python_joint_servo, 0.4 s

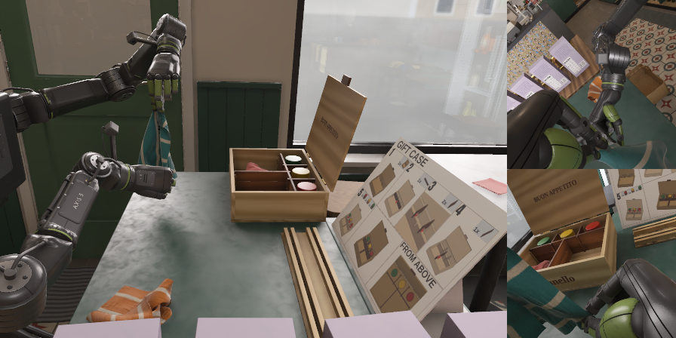R joints 64 28 -71 121 23 -62 123, 476 82 935, 15 85 -51, 98 -17 0, 0, tips 12 41 124, 17 50 125, 6 45 63, -10 43 56, -22 42 51. L joints 99 41 -59 79 124 -98 -41, 453 158 1108, -1 -9 -100, 9 99 -9, 0, tips 11 -43 124, 24 -46 124, 6 -53 126, -10 -43 56, -22 -42 51. Torso joints 310. Base. Camera 614 -832 1347, 9 92 -38, 100 -8 4
right.servo_j([1.109, 0.491, -1.231, 2.106, 0.398, -1.074, 2.153])
right.gripper.move(0.000)
right.move_thumb(0.012, 0.041, 0.124)
right.move_index(0.017, 0.050, 0.125)
right.move_middle(0.006, 0.045, 0.063)
right.move_ring(-0.010, 0.043, 0.056)
right.move_little(-0.022, 0.042, 0.051)
left.servo_j([1.723, 0.712, -1.027, 1.386, 2.160, -1.710, -0.711])
left.gripper.move(0.000)
left.move_thumb(0.011, -0.043, 0.124)
left.move_index(0.024, -0.046, 0.124)
left.move_middle(0.006, -0.053, 0.126)
left.move_ring(-0.010, -0.043, 0.056)
left.move_little(-0.022, -0.042, 0.051)
torso.move(0.310)
base.move(0.000, 0.000, 0.000)

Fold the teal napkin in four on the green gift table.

right.servo_j([1.225, 0.575, -1.239, 2.162, 0.556, -1.139, 2.060])
right.move_thumb(0.017, 0.057, 0.117)
right.move_index(0.021, 0.030, 0.116)
right.move_little(-0.021, 0.042, 0.051)
left.servo_j([1.714, 0.795, -1.030, 1.519, 2.091, -1.574, -0.521])
left.move_thumb(0.018, -0.073, 0.111)
left.move_index(0.019, -0.035, 0.119)
left.move_middle(0.005, -0.037, 0.117)
left.move_ring(-0.010, -0.042, 0.056)
left.move_little(-0.021, -0.042, 0.051)
